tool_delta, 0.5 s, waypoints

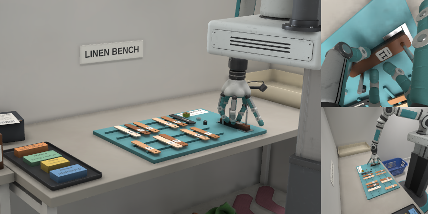R 283 551 1850, 0 100 0, -77 0 -64, 31, tips 0 -24 146, 98 -32 141, 14 19 145, -14 18 146, -96 -31 143. Camera 596, 1 27 96, 100 -3 0

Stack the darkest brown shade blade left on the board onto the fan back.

R481549443500500500506t500497500i512497490m502502501r498503501l486495489
